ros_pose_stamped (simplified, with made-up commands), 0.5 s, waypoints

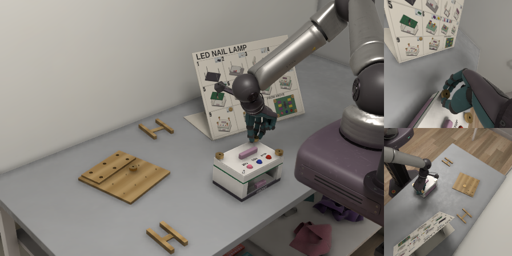R 470 -123 110, 1 0 -100, 18 -98 0, 19, tips 14 29 124, 23 62 125, 6 64 125, -10 40 64, -21 39 58. Base. Camera -356 961 891, 62 -61 -49, -69 -73 3
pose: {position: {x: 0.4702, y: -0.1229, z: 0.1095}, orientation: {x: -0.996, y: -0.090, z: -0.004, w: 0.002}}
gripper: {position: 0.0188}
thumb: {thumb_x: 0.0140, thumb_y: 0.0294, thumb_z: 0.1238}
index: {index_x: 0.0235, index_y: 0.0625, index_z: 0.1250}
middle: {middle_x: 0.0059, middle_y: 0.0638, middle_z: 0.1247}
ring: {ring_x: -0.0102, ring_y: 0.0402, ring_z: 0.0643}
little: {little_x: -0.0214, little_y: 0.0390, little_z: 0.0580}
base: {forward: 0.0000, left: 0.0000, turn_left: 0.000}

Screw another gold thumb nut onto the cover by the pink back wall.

pose: {position: {x: 0.4703, y: -0.1231, z: 0.1093}, orientation: {x: -0.861, y: 0.509, z: -0.003, w: 0.002}}
gripper: {position: 0.0028}
thumb: {thumb_x: 0.0173, thumb_y: 0.0421, thumb_z: 0.1205}
index: {index_x: 0.0228, index_y: 0.0567, index_z: 0.1236}
middle: {middle_x: 0.0059, middle_y: 0.0593, middle_z: 0.1229}
ring: {ring_x: -0.0101, ring_y: 0.0405, ring_z: 0.0588}
little: {little_x: -0.0203, little_y: 0.0400, little_z: 0.0544}
base: {forward: 0.0000, left: -0.0001, turn_left: 0.000}
